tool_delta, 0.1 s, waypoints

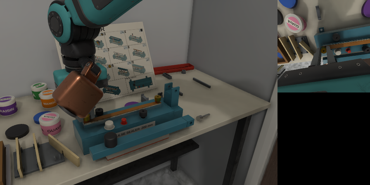R -131 293 462, 0 100 0, 85 0 53, 18. Camera 379, 0 45 89, 100 0 0

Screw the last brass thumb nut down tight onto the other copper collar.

R500499500500500540482
